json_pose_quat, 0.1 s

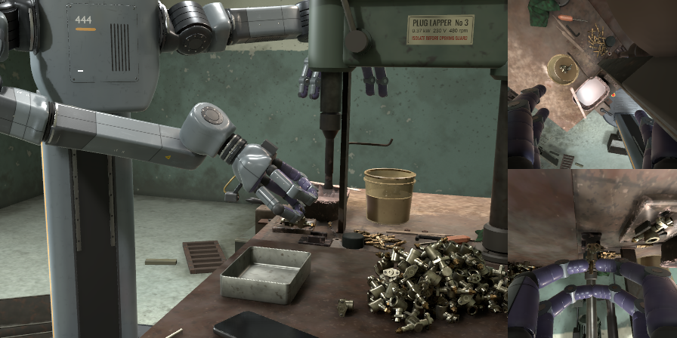R 596 281 69, 49 64 -59, -79 61 0, 9, tips 22 -14 156, 22 14 156, -22 7 156, -22 -7 156. L 498 419 292, 0 0 -100, 0 -100 0, 151, tips 22 88 176, 22 -88 176, -22 -88 176, -22 88 176. Camera 1555 -339 368, -87 45 -19, 46 89 1
{"right": {"position": [0.596, 0.281, 0.069], "rotation": [0.407, -0.395, 0.799, 0.202], "gripper": 0.009, "thumb": [0.022, -0.014, 0.156], "index": [0.022, 0.014, 0.156], "middle": [-0.022, 0.007, 0.156], "ring": [-0.022, -0.007, 0.156]}, "left": {"position": [0.498, 0.419, 0.292], "rotation": [0.001, 1.000, 0.001, -0.001], "gripper": 0.151, "thumb": [0.022, 0.088, 0.176], "index": [0.022, -0.088, 0.176], "middle": [-0.022, -0.088, 0.176], "ring": [-0.022, 0.088, 0.176]}}

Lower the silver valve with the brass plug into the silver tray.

{"right": {"position": [0.589, 0.274, 0.074], "rotation": [0.405, -0.395, 0.799, 0.202], "gripper": 0.000, "thumb": [0.022, -0.009, 0.153], "index": [0.022, 0.005, 0.152], "middle": [-0.022, 0.000, 0.152], "ring": [-0.022, 0.000, 0.152]}}
